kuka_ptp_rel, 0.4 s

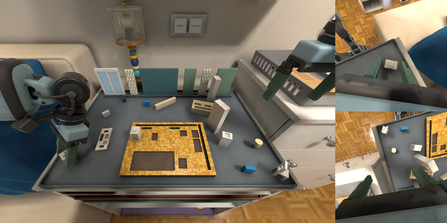R joints 144 58 -84 104 -73 110 -131, 474 -320 200, 0 0 -100, 0 100 0, 110. L joints -35 132 62 115 -67 104 -156, 383 300 47, -43 34 -84, 62 78 0, 48. Torso joints 318. Base. Head 0 45. Camera 223 0 391, 71 0 -71, 0 -100 0

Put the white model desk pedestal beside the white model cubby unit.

L: PTP_REL {A1 -0.12, A2 0.03, A3 -0.14, A4 -0.08, A5 -0.12, A6 -0.09, A7 -0.06}
L: GRIP(27.3)
